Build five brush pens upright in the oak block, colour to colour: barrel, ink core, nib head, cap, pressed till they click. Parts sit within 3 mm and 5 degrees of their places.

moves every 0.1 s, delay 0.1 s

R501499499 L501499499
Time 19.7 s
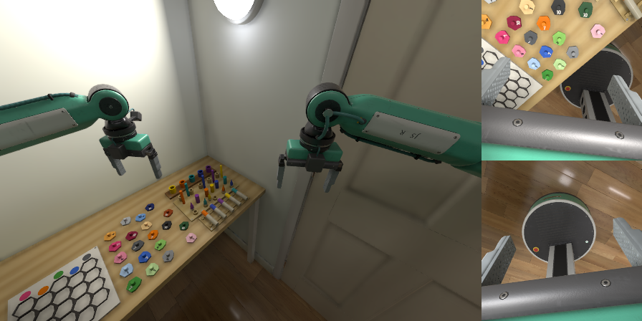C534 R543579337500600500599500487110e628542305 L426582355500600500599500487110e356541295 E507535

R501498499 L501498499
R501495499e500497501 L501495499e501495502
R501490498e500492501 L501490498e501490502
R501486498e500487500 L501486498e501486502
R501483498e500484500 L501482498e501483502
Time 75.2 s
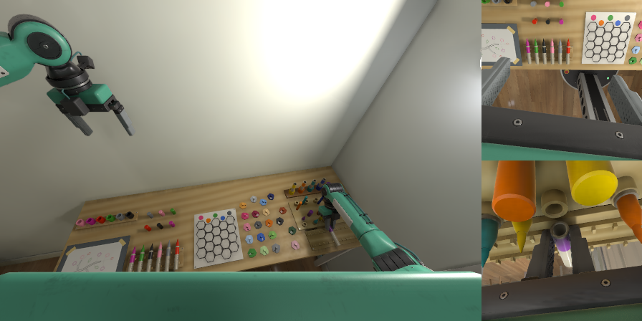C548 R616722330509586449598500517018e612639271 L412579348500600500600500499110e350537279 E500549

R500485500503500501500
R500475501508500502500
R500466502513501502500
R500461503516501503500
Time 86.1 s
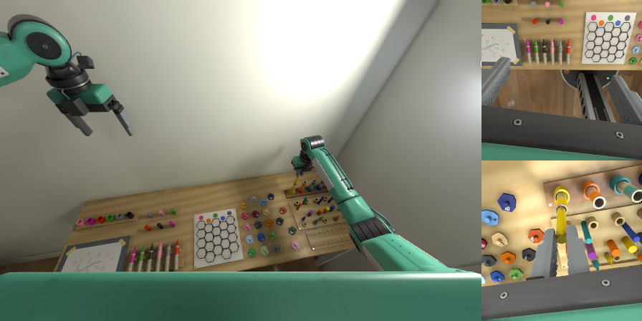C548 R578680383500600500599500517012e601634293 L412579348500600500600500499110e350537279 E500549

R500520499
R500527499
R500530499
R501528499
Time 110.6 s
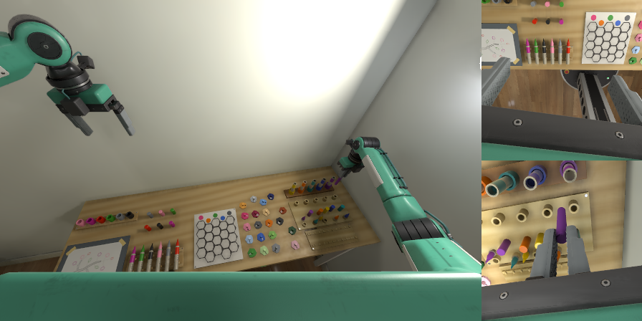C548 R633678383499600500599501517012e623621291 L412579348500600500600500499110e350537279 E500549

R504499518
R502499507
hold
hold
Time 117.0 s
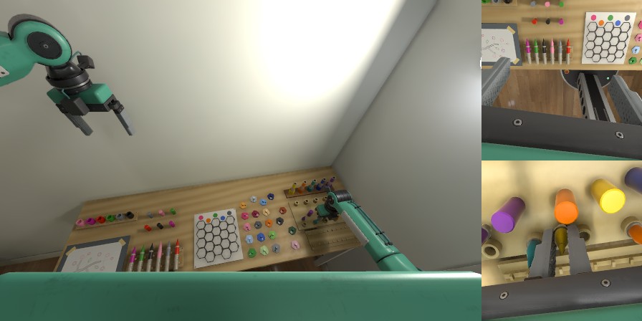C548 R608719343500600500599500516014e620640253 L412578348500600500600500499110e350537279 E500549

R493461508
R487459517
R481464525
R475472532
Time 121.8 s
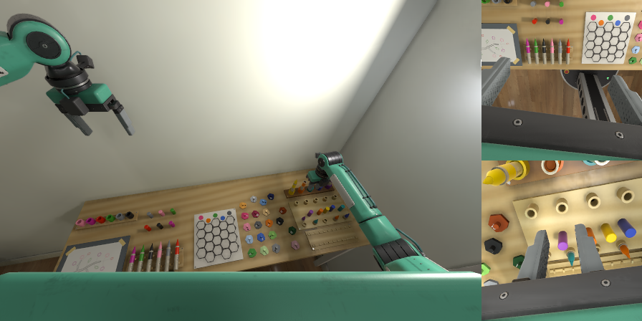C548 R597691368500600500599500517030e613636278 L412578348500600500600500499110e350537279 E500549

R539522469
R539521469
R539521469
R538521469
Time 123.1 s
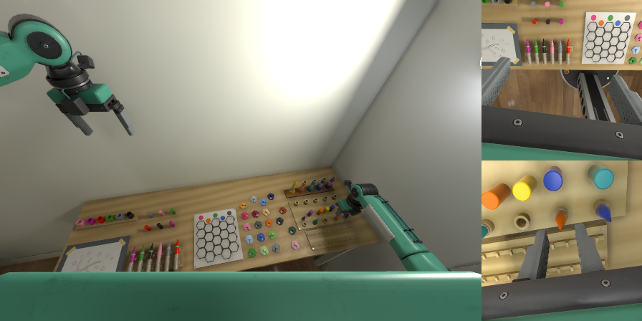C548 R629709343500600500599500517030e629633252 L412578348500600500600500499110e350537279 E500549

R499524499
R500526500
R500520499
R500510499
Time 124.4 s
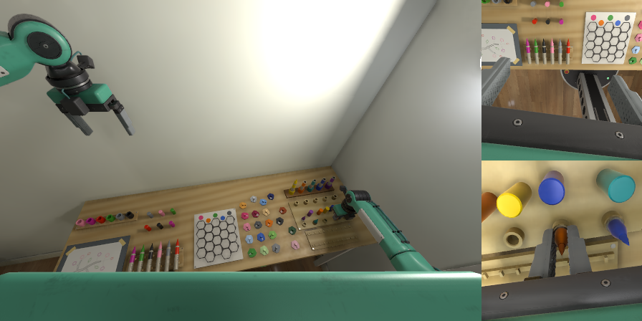C548 R629721343500600500599500516014e625636254 L412578348500600500600500499110e350537279 E500549

R499468500
R498456502
R491453510
R482458519
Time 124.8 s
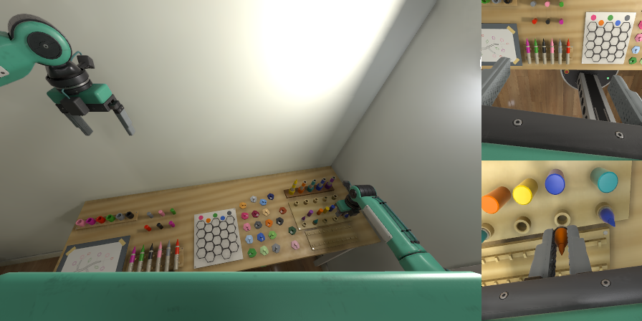C548 R628708344500600501599500516014e629633252 L412578348500600500600500499110e350537279 E500549

R474470529
R469483536
R466492539
R465496539
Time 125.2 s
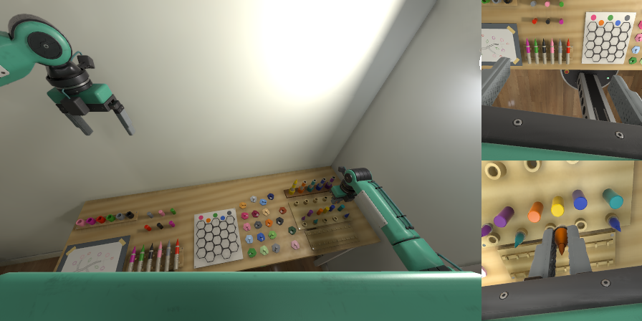C548 R618695356500600500599500517014e626633263 L412578348500600500600500499110e350537279 E500549

R465497538
R466497538
R466497538
R468497535
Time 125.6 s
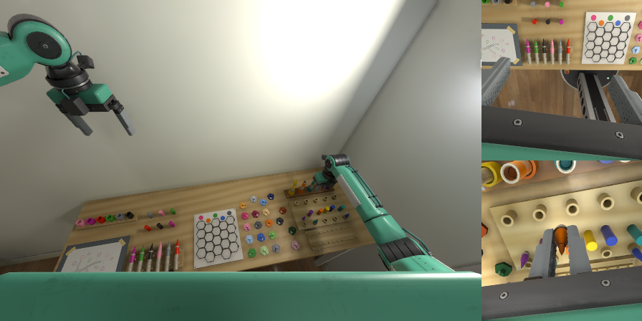C548 R603694373500600500599500517014e615634280 L412578348500600500600500499110e350537279 E500549

R476498527
R485498517
R494499507
hold
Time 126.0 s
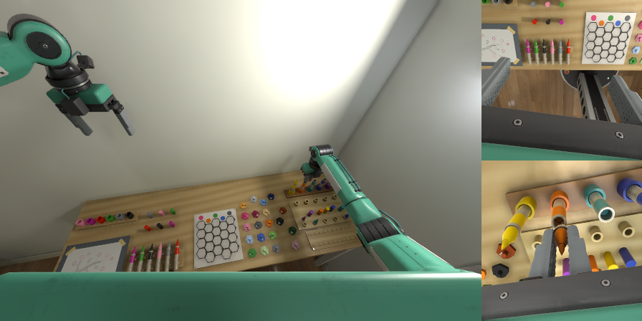C549 R593693385500600500599500517014e605632292 L412579348500600500600500499110e350537278 E500549

hold
hold
R500499499
hold
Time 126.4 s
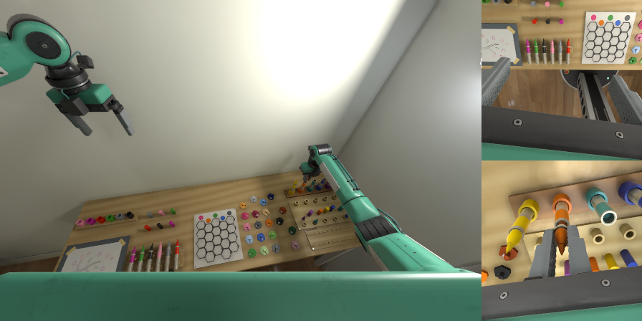C548 R592693386500600501599500517014e604632293 L412578348500600500600500499110e350537279 E500549

R500501499
R501504498
R501508498
R501511498499500500500
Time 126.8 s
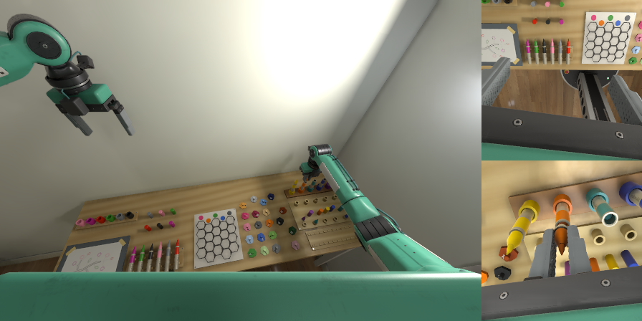C548 R592694386500600500599500517014e604632293 L412579348500600500600500499110e350537279 E500549

R501513497
R501518495499500500500
R502522495
R502526494498500500500
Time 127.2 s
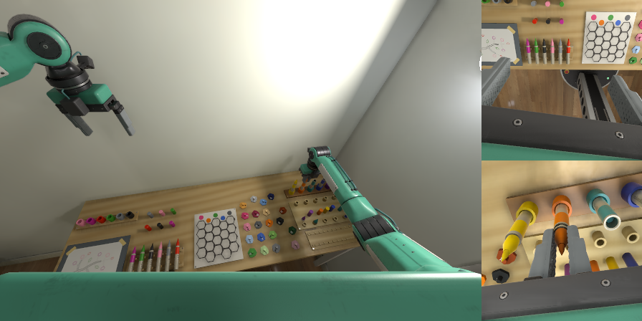C548 R593697387500600500599500516014e604632294 L412579348500600500600500499110e350537280 E500549

R502528493
R502526494
hold
hold
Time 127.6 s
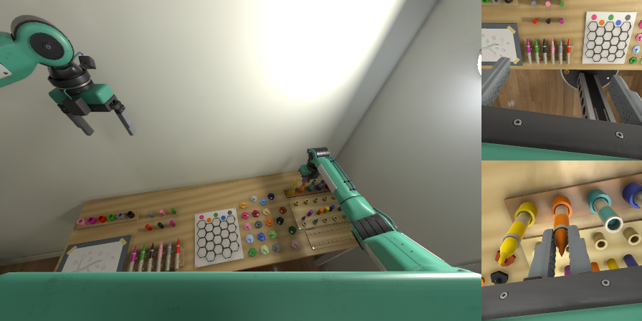C548 R593699388500600500599500516015e604632296 L412579349500600500600500499110e351537281 E500549

hold
R501511496499500500500
R500501499500500500500
R500499500
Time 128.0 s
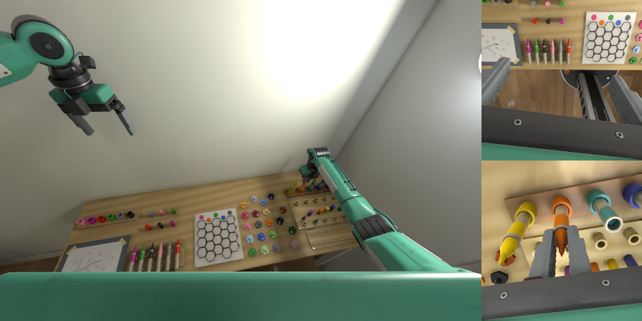C548 R593698387500600500599500516014e603632295 L412579349500600500600500499110e351537281 E500549

R500499499500500500516
hold
hold
hold
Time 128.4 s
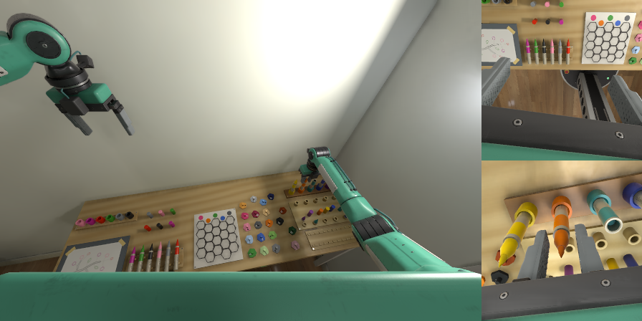C548 R592698386500600499599500516030e603632293 L412578348500600500600500499110e350537279 E500549

R501498499
R501491498
R501486493
R504491479
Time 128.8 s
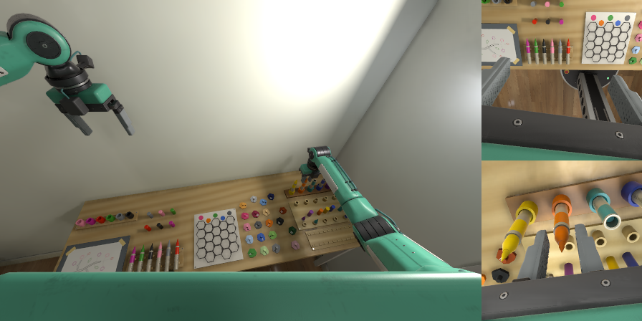C548 R592696385500600500599500516030e604632293 L412578348500600500600500499110e350537279 E500549

R507501464
R508511454
R510516449
R510518448
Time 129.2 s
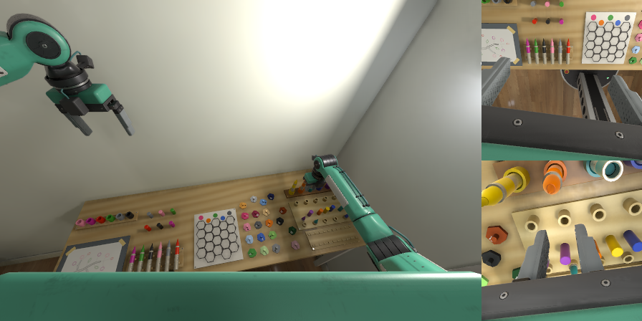C548 R595698370500600500599500516030e610637280 L412578348500600500600500499110e350537279 E500549

R509518447
R509517448
R509516451
R507513462
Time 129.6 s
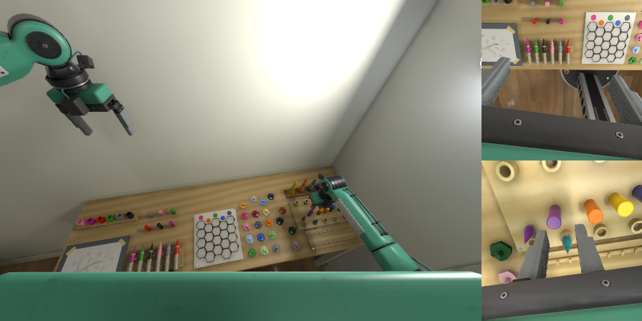C548 R598705347500600500599500516030e618639259 L412578348500600500600500499110e350537279 E500549

R505508475
R502504488
hold
hold
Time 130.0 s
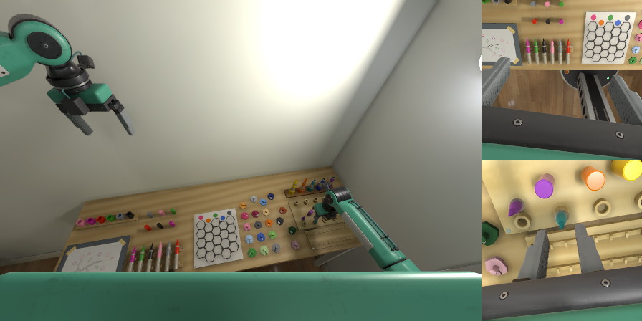C548 R600709339500600500599500516030e622639249 L412578348500600500600500499110e350537280 E500549

hold
R501507498
R501516498
R500524499
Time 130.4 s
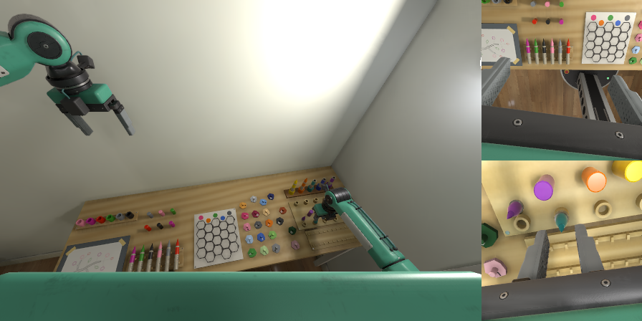C548 R600711338500600500599500516030e622639249 L412578348500600500600500499110e350537279 E500549

R500526500
R500520499
R501510499500499500500
R501503499
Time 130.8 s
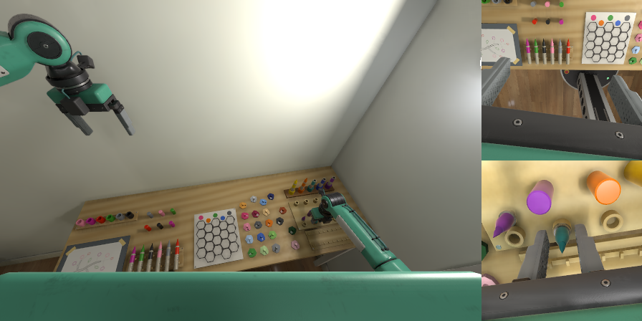C548 R600720338500600500599500516030e618641250 L412578348500600500600500499110e350537279 E500549

hold
hold
R500500499500500500479
hold
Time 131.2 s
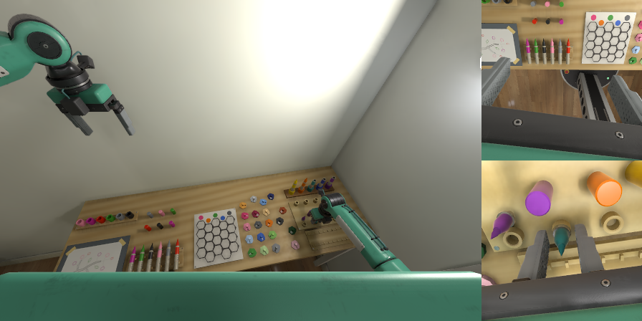C548 R600721338500600500599500517030e618641250 L412578348500600500600500499110e350537279 E500549

hold
hold
R500495499
R501488499
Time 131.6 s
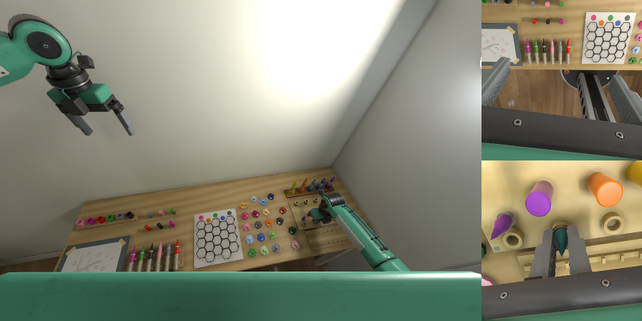C548 R600721338500600499599500517014e618641250 L412578348500600500600500499110e350537279 E500549

R501478499
R501465500
R501457506
R502456514
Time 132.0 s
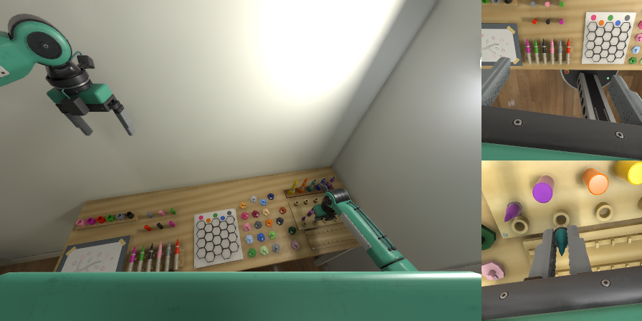C548 R600707340500600500599500517014e622639250 L412578348500600500600500499110e350537279 E500549

R503463525
R504473537
R506484545
R506492547
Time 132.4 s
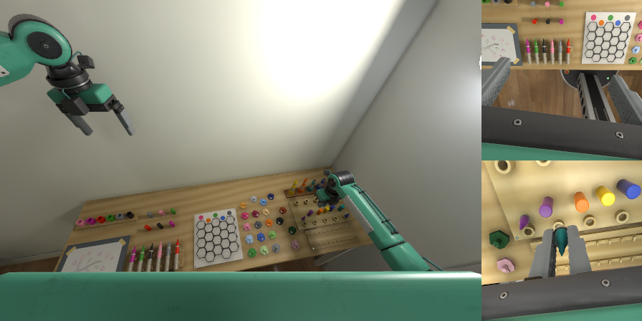C548 R602695355500600499599501517014e621636264 L412578348500600500600500499110e350537279 E500549

R505496548
R506497547
R506497546501500500500
R506497545
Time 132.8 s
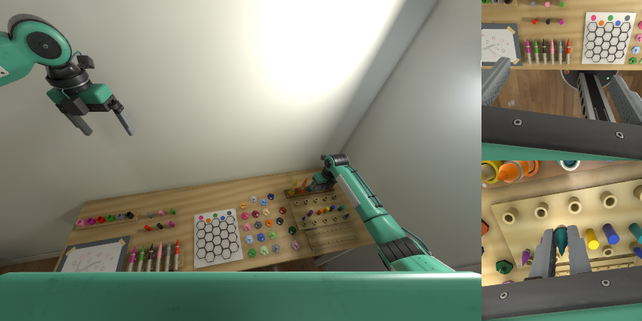C548 R604694373499600499598501517014e616634278 L412578348500600500600500499110e350537279 E500549

R505497538
R503498526
R502499514
hold
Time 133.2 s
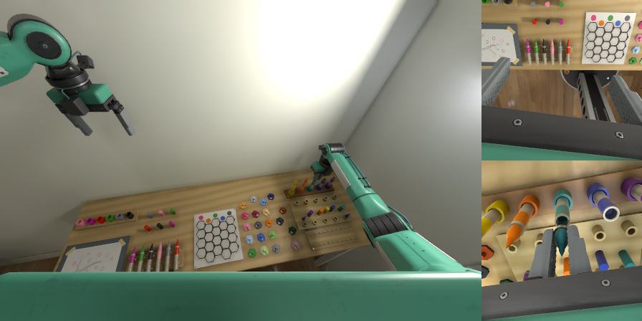C549 R606693387499600499599501517014e610628294 L412579348500600500600500499110e350537278 E500549

hold
hold
R500499499
R500501500
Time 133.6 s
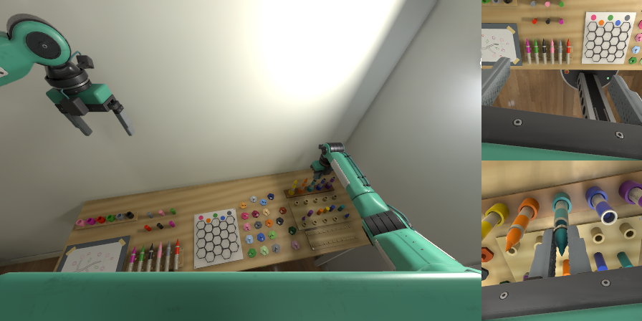C548 R606693388499600500599501517014e609628295 L412578348500600500600500499110e350537279 E500549

R500504500
R500508498500501500500
R500511497
R500513497
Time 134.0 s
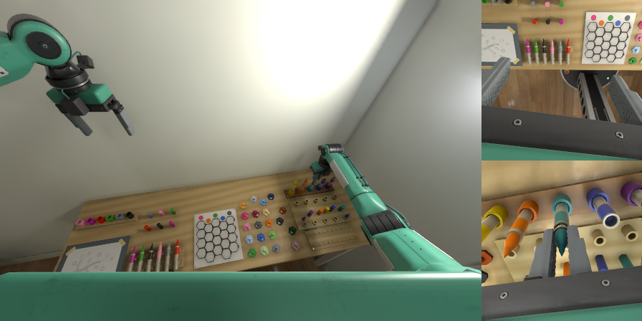C548 R606696388499600500599501516014e608628295 L412579348500600500600500499110e350537279 E500549

R501517495499500500500
R501522495
R502527494498500500500
R502528493
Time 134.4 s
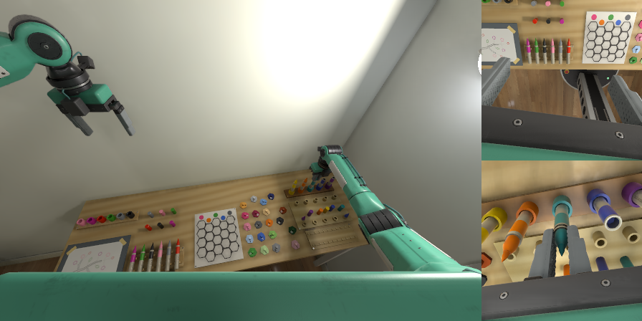C548 R607697390500600500599500516014e608628298 L412579348500600500600500499110e351537281 E500549

R502527493
hold
hold
hold
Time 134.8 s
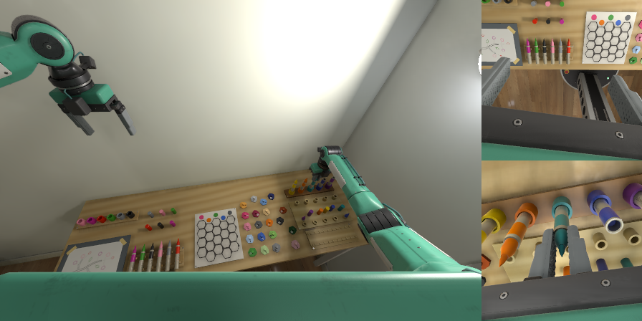C548 R607699390500600500599500516014e607628299 L412579349500600500600500499110e351537281 E500549

R501511495499500500500
R500501498
R501499499499500500500
R500499498500500500516
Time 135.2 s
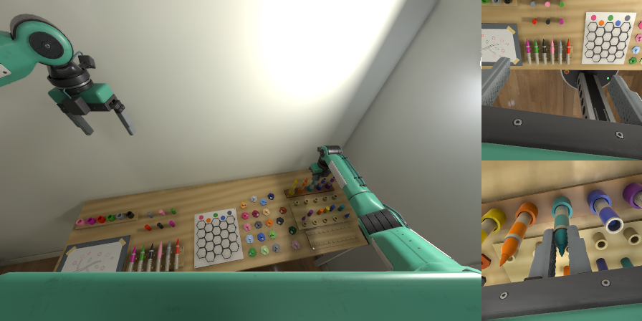C548 R606698389500600499599500516014e607628297 L412579348500600499600500499110e350537280 E500549

R500499497
hold
hold
R501498499
